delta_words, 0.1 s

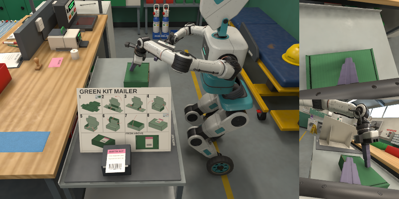R 42 756 1352, -47 11 -88, -88 -17 45, 0. L -116 804 1301, -33 88 34, 4 -34 94, 0. Base. Camera 1691, 0 63 78, 100 0 0

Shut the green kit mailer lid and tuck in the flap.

R down 1 L up 1 tipaway 0
